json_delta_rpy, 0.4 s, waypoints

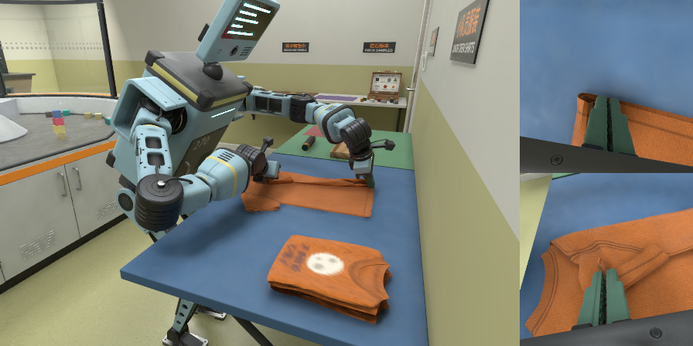R 362 -27 35, 1 83 -55, 100 0 2, 4. L 688 59 25, 29 37 -88, 2 -93 -38, 2. Base. Camera 705 -1007 439, -34 87 -35, 93 36 0

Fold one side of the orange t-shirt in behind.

{"right": {"position": {"x": 0.4, "y": -7.7, "z": -1.0}, "rotation": {"roll": 1.1, "pitch": -0.2, "yaw": 0.0}, "grip": 0.05}, "left": {"position": {"x": 0.0, "y": -7.1, "z": -0.3}, "rotation": {"roll": -1.3, "pitch": 0.2, "yaw": 0.0}, "grip": 0.05}, "base": {"forward": -0.1, "left": 0.0, "turn_left": 0.0}}
